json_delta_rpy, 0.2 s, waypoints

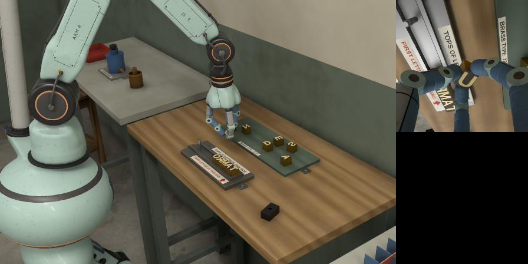R 378 -183 85, 1 -1 -100, 71 -71 1, 19, tips 0 -10 145, 18 10 146, -19 11 147. Base. Camera -289 -1203 756, 43 76 -48, 85 -53 -8

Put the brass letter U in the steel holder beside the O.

{"arm": {"position": {"x": -24.8, "y": -0.3, "z": 0.1}, "rotation": {"roll": -0.2, "pitch": -0.5, "yaw": -22.5}, "grip": 0.02, "thumb": {"thumb_x": 0.0, "thumb_y": 3.1, "thumb_z": -1.2}, "index": {"index_x": -9.9, "index_y": -2.3, "index_z": -3.7}, "middle": {"middle_x": 10.0, "middle_y": -3.0, "middle_z": -3.6}}, "base": {"forward": -0.1, "left": 0.0, "turn_left": 0.0}}
